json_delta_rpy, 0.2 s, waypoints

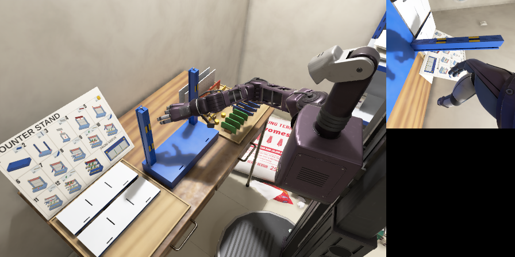R 553 -75 184, 69 -23 -68, 51 83 24, 62, tips 12 3 104, 20 76 105, 5 79 105, -9 33 56, -18 33 50. Base. Camera 172 545 873, 29 -64 -72, -91 -41 0

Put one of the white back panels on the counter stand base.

{"arm": {"position": {"x": 26.9, "y": -15.0, "z": 43.2}, "rotation": {"roll": 4.6, "pitch": 3.2, "yaw": -5.2}, "grip": 0.52, "thumb": {"thumb_x": 0.0, "thumb_y": 12.4, "thumb_z": 0.0}, "index": {"index_x": 0.0, "index_y": -11.1, "index_z": 0.1}, "middle": {"middle_x": 0.0, "middle_y": -11.7, "middle_z": 0.0}, "ring": {"ring_x": 0.0, "ring_y": 0.0, "ring_z": 0.3}, "little": {"little_x": 0.2, "little_y": -0.1, "little_z": 0.4}}}
